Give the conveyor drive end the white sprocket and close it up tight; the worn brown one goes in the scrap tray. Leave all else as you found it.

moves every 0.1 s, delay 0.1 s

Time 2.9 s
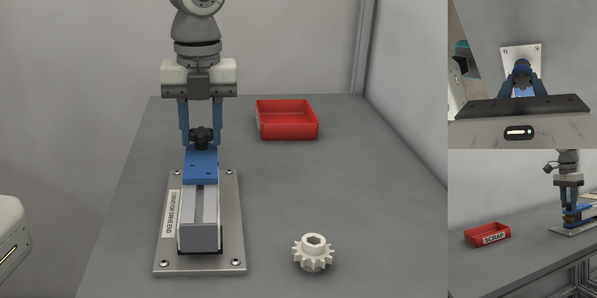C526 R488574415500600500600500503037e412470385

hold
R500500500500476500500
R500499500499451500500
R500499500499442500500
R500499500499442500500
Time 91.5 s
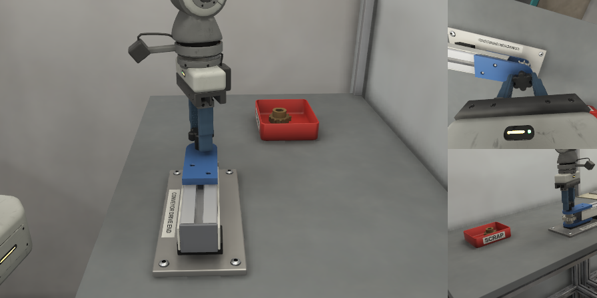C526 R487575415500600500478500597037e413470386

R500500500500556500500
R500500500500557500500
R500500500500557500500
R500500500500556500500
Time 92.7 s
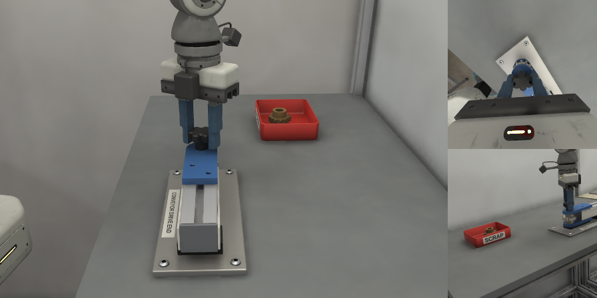C526 R488575415500600499584500446037e413470386

R500500500501522500500
hold
hold
R500500500500503500511
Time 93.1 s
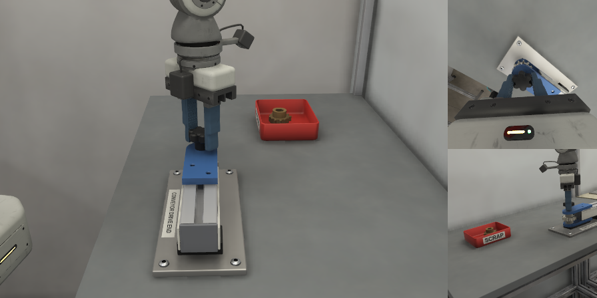C526 R488575415500600500569500428037e413470386

hold
hold
hold
R500498500500501500540
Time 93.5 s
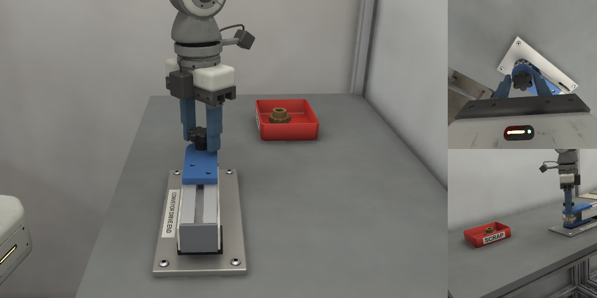C526 R488575415500600500568500427048e413470386

R500488500500501500540
R500476500500500500540
R500463500500500500533
R500455500
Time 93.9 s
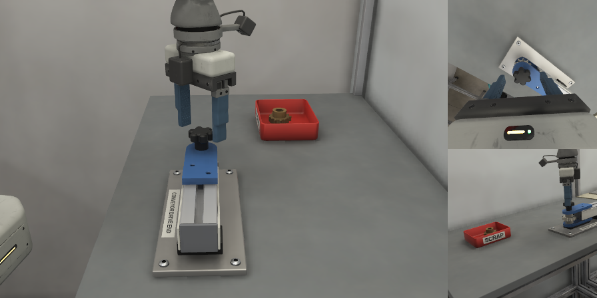C526 R488568415500600500567500426079e411469385

R500456500
R500464500
R500475500
R500484500
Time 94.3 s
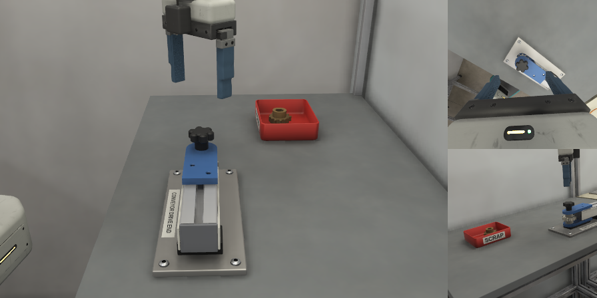C526 R488550415500600500567500426099e405467383

R500492500
hold
hold
hold
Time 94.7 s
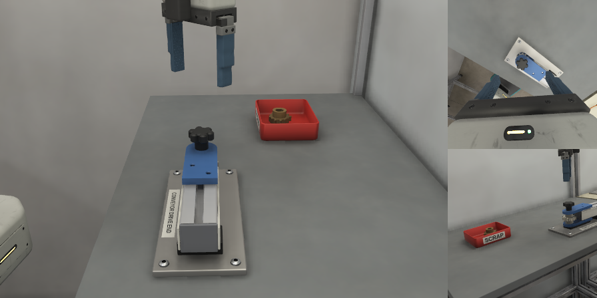C526 R488547415500600500567500426099e404466382

hold
hold
hold
hold
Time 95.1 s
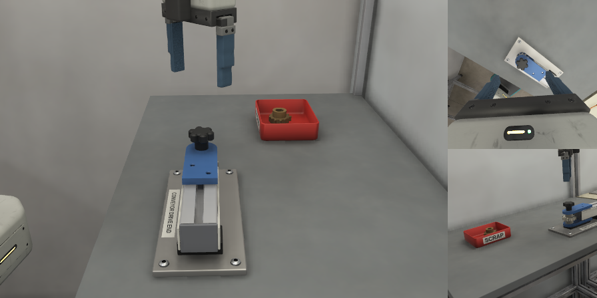C526 R488547415500600499567500426099e404467382

hold
hold
hold
hold
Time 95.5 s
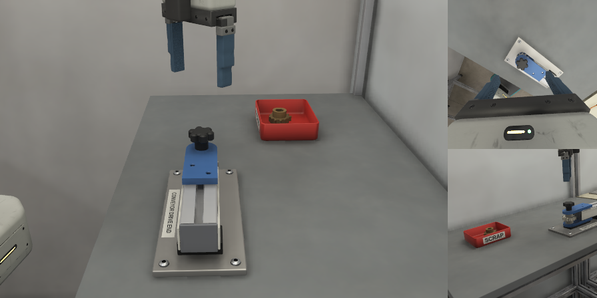C526 R488547415500600499567500426099e404467382

done
